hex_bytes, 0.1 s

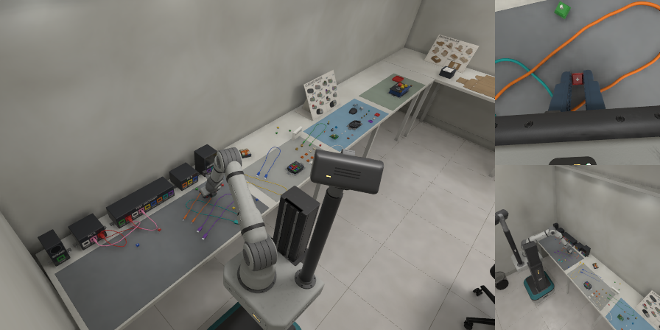R -165 1400 1295, -26 91 33, 78 0 63, 15. Base. Camera 1419, 4 66 75, 100 -6 0

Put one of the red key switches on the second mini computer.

8248037C6800800800EA9800800800
